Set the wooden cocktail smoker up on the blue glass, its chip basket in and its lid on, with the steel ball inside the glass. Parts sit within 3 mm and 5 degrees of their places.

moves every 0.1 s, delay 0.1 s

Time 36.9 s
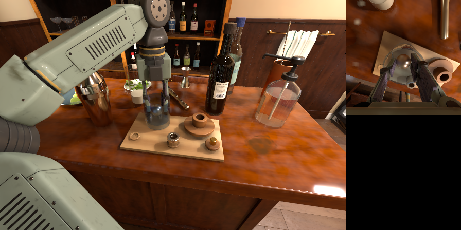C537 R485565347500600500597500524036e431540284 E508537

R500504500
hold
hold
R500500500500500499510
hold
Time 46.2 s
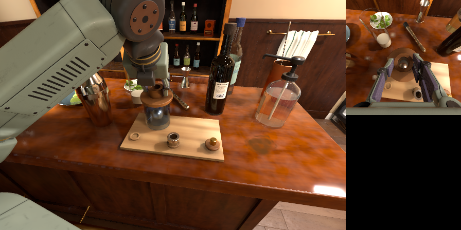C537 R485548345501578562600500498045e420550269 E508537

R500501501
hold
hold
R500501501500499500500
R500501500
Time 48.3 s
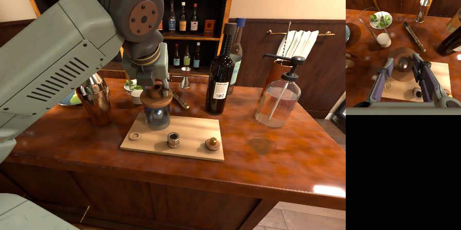C537 R485548345501579562600500497045e420550269 E508537

R499501503
R501502502500500500500
R501502502
R501501502
R502501502
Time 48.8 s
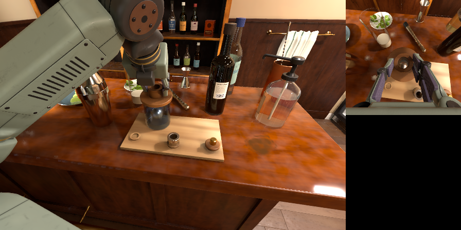C537 R485548346501579562600500497045e420550269 E508537

R503501501
hold
R502502499
R502501499
R502501499
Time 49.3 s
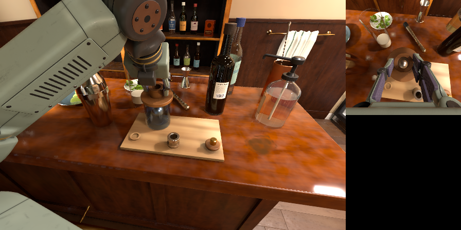C537 R486548345501578562600501498045e420550269 E508537

R502501499
R501501498
R500501498
R500501498
R500501500
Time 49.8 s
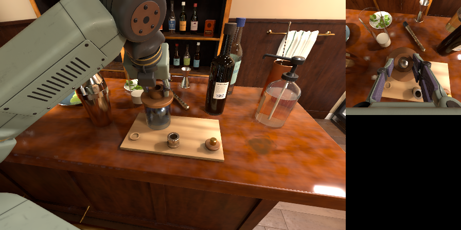C537 R486548345501579562600500498045e420550268 E508537

R500501501
R500502501
R500502501500499500500
hold
hold
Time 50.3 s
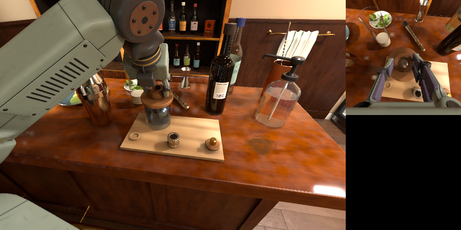C537 R486548345502579562600500498045e420550269 E508537

hold
R500500500500501500500
hold
R500501500
hold
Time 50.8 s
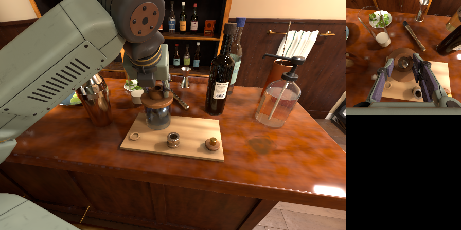C537 R486548345502579561600500497045e420550269 E508537

R500502500
hold
R500502500
hold
hold
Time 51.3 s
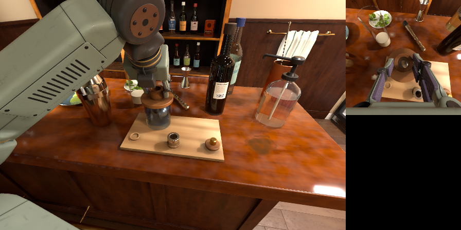C537 R486549345502579561600500497045e420550269 E508537

hold
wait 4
R500500500
hold
R500501500
R500501500500500501500
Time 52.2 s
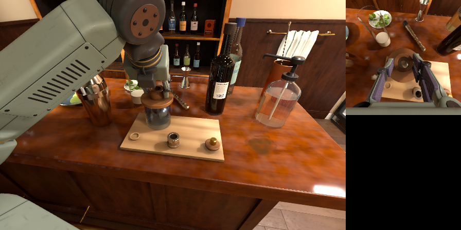C537 R486549345502579561600500497045e420550269 E508537

hold
hold
hold
R501501500
R501501499
R500501499
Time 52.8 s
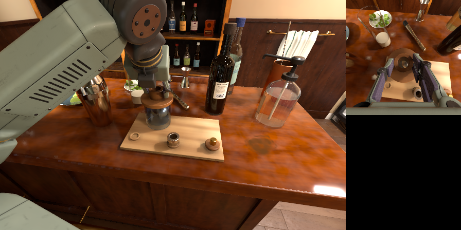C537 R486549345501579561600501497045e420550269 E508537

R499501499
R498501499
R498501500
R499501502
R498501502
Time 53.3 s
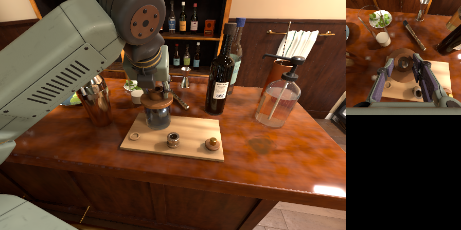C537 R485549345501579561600500497045e420550268 E508537

hold
R499501501500500500500
R500501502
hold
hold
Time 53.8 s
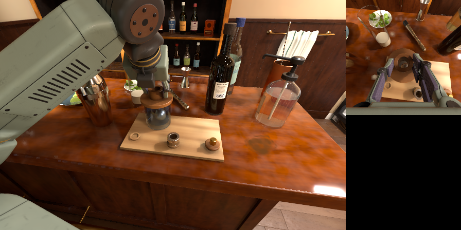C537 R485549345501579561600501497045e420550269 E508537

R500501500
hold
R500502500500499500500
hold
R501501500
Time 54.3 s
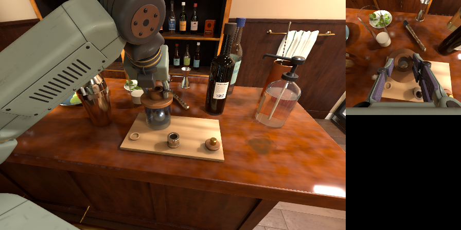C537 R485549345501579561600501498045e420550269 E508537

R502501500
R503501500
R503501500
R502501499
R502501498
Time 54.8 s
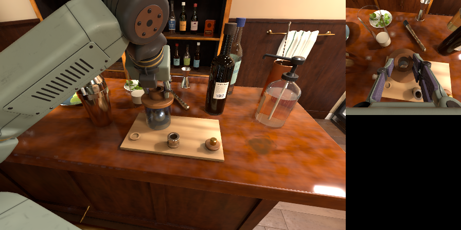C537 R486549345500579561600501498045e421549269 E508537

hold
hold
R501501498
R500501498
hold
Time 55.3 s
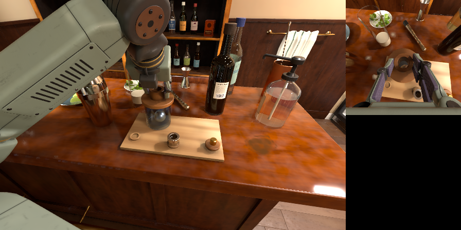C537 R486549344500579562600501498045e420549268 E508537

R499501499
R498501499
R497501500
hold
R497501500
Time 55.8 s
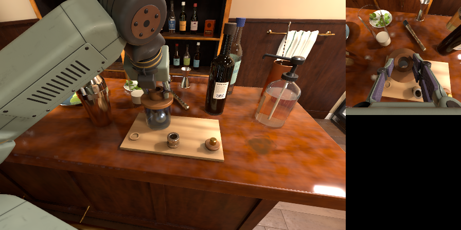C537 R485549344501579561600500498045e420550268 E508537

hold
R498501501
R498501502
R498501502
hold
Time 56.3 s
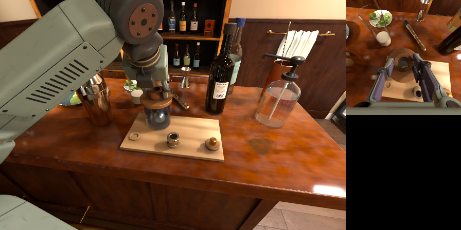C537 R485549345501579561600500498045e420550268 E508537

R499500501
R500501501
hold
R500502500
hold
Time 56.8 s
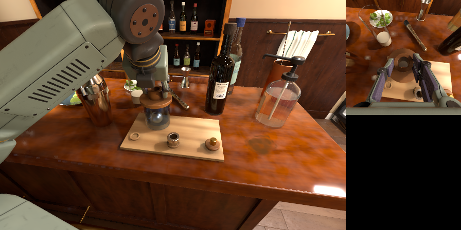C537 R485549345501579561600501498045e420550268 E508537

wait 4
R500501501
hold
hold
hold
R502501501
R502501502
R502501503
R502501502
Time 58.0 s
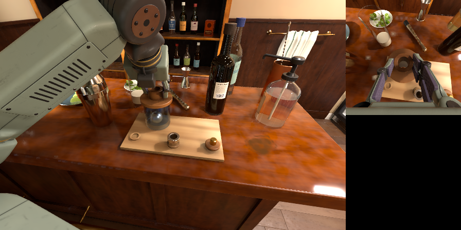C537 R485549346501579561600501498045e420550269 E508537

R502502501
R503501501
hold
R504501501
hold
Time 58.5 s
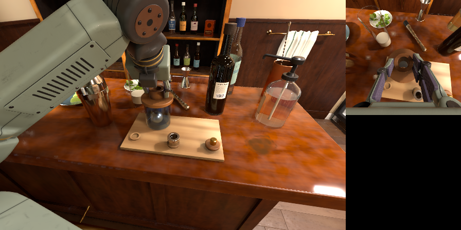C537 R486549346500579561600501498045e421549269 E508537

R502501500
R502501499
R502501498
R501501498
R501501498
